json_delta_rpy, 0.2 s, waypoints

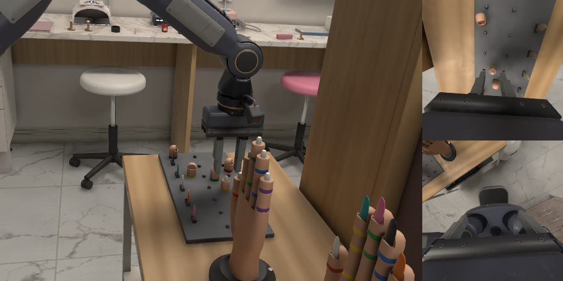R 287 -2 443, 0 0 -100, 0 -100 0, 110. L 474 506 63, 0 0 -100, -91 -41 0, 31. Camera 552 -333 493, -12 90 -41, 98 18 9

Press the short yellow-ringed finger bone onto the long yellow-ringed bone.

{"right": {"position": {"x": 0.0, "y": 0.4, "z": 0.0}}, "left": {"position": {"x": 0.0, "y": -0.1, "z": -4.0}, "rotation": {"roll": 0.1, "pitch": 0.0, "yaw": 0.0}}}
